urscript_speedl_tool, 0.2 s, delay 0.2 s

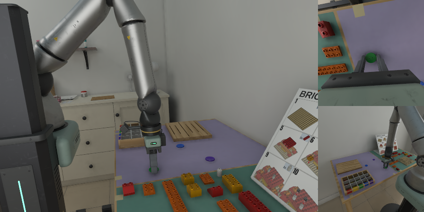R -40 354 679, 0 100 0, -15 0 99, 33. Base. Camera 369, -1 21 98, 100 6 0

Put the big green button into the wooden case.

speedl(in_tool([0.001, 0.095, -0.139, 0.00, 0.00, 0.00]), a=5)
rq_move(187)
set_base([0.000, 0.000, 0.00])
